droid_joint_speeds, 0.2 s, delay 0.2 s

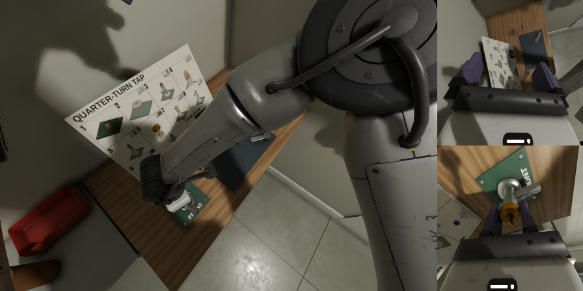R joints 124 -11 -123 113 -64 45 164, 324 100 100, 0 0 -100, -88 -48 1, 36. L joints 98 26 -40 93 -95 100 -4, 530 104 518, 48 -54 -70, -87 -42 -27, 94. Torso joints 264. Base. Head -4 62. Camera 225 -5 575, 47 -4 -88, -8 -100 0

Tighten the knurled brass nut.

[0.02, -0.01, -0.02, 0.00, 0.02, -0.03, 0.11, 0.68, 0.00, 0.00, 0.00, 0.00, 0.00, 0.00, 0.00, 0.00, 0.000, 0.000, 0.000, 0.00, 0.00, 0.00]
